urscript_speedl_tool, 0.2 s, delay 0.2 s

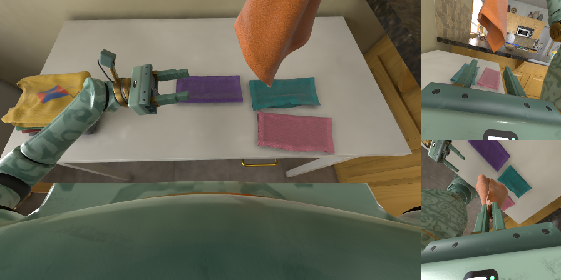R 101 -7 305, 1 100 -1, 56 0 83, 8. L -62 297 255, 99 -12 7, 8 1 -100, 54. Base. Head 0 69. Camera 1291, 0 93 36, 100 0 0

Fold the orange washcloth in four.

speedl(in_tool([0.002, 0.003, -0.036, 0.01, 0.00, 0.48]), a=5) # right
rq_move(244) # right
speedl(in_tool([0.002, 0.009, 0.062, 0.07, 0.36, 0.01]), a=5) # left
rq_move(129) # left
set_base([0.000, 0.000, 0.00])
set_head([0.00, 0.00])
